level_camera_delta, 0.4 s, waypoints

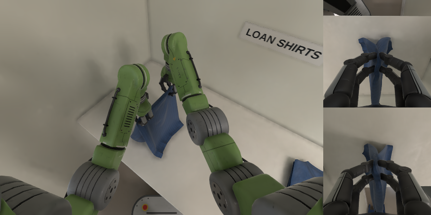R 43 587 502, -1 100 1, 78 2 -63, 3, tips 18 -11 144, 18 8 143, -18 10 144, -18 -10 144. L -87 587 340, -2 100 2, -78 -2 63, 1, tips 18 10 145, 18 -7 144, -18 -8 144, -18 9 144. Base. Head 0 56. Camera 873, 0 83 56, 100 0 0

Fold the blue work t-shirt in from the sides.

R502472507505502507497t500520489i500472483m500470483r500531482 L499472511506502506499t500479489i500529482m500530481r500469482 B500500500 E499500
